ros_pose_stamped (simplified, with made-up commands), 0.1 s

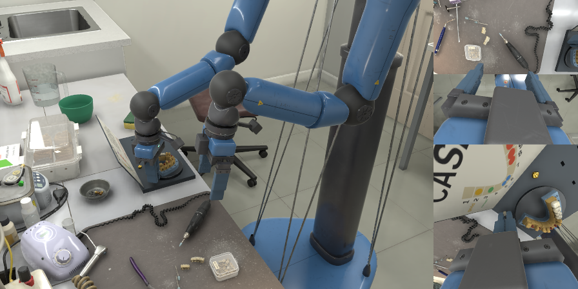R 547 -79 40, -1 0 -100, -64 -77 1, 5. L 482 157 164, 17 -3 -98, -19 -98 0, 94. Base. Camera 795 811 716, -38 -76 -53, -89 45 -1
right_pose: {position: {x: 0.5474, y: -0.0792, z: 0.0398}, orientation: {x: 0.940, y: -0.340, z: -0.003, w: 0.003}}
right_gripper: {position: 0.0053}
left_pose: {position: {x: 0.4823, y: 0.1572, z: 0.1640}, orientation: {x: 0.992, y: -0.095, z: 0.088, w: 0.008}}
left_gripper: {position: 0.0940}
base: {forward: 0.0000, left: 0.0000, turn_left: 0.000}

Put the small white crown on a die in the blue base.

right_pose: {position: {x: 0.5458, y: -0.0760, z: 0.0324}, orientation: {x: 0.914, y: -0.405, z: -0.003, w: 0.003}}
right_gripper: {position: 0.0002}
left_pose: {position: {x: 0.4824, y: 0.1571, z: 0.1639}, orientation: {x: 0.992, y: -0.094, z: 0.087, w: 0.009}}
base: {forward: 0.0001, left: 0.0001, turn_left: 0.000}
